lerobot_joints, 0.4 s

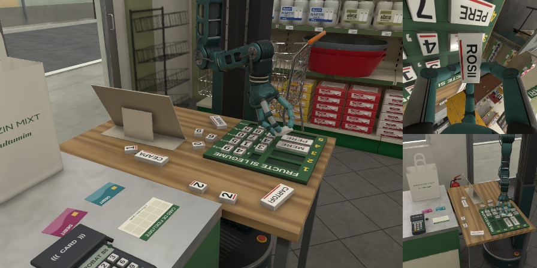R joints -78 -10 120 0 -107 -2, 151 332 92, 13 67 -74, 13 73 68, 44, tips 0 -29 153, 27 16 153, -27 16 153. Torso joints 811. Base. Camera 1018 752 500, -69 -59 -42, -65 76 0
{"j1.pos": -77.6, "j2.pos": -9.7, "j3.pos": 119.6, "j4.pos": -0.3, "j5.pos": -107.3, "j6.pos": -2.3, "grip.pos": 30, "thumb_x.pos": 0.0, "thumb_y.pos": -29.1, "thumb_z.pos": 153.1, "index_x.pos": 27.2, "index_y.pos": 15.7, "index_z.pos": 153.4, "middle_x.pos": -26.9, "middle_y.pos": 15.5, "middle_z.pos": 152.7, "t1.pos": 811.3, "forward.pos": 0.0, "left.pos": 0.0, "turn_left.pos": 0.0}

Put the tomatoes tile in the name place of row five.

{"j1.pos": -90.4, "j2.pos": -9.4, "j3.pos": 118.2, "j4.pos": 18.0, "j5.pos": -102.6, "j6.pos": 50.0, "grip.pos": 20, "thumb_x.pos": 0.0, "thumb_y.pos": -23.6, "thumb_z.pos": 151.5, "index_x.pos": 20.5, "index_y.pos": 11.9, "index_z.pos": 151.4, "middle_x.pos": -22.5, "middle_y.pos": 12.9, "middle_z.pos": 151.6, "t1.pos": 811.3, "forward.pos": 0.0, "left.pos": 0.0, "turn_left.pos": 0.0}
